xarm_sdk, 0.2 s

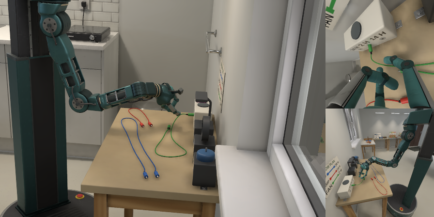R 380 443 841, 7 68 -73, -7 -72 -69, 30, tips 0 30 107, 17 10 153, -17 10 152. Base. Camera 1716 -824 1487, -71 62 -33, 65 76 5
arm.set_servo_cartesian([379.6, 443.3, 841.5, -136.6, 0.1, -5.7])
arm.set_gripper_position(173)
arm.move_thumb(0.0, 30.1, 106.6)
arm.move_index(17.2, 9.9, 152.6)
arm.move_middle(-17.4, 10.1, 152.4)
base.move(0.0, 0.0, 0.0)

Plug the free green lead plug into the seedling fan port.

arm.set_servo_cartesian([387.0, 420.6, 839.3, -137.1, 0.3, 3.8])
arm.set_gripper_position(174)
arm.move_thumb(0.0, 30.0, 106.7)
arm.move_index(17.6, 10.0, 152.8)
arm.move_middle(-17.5, 9.7, 152.5)
base.move(0.2, 0.0, 0.0)
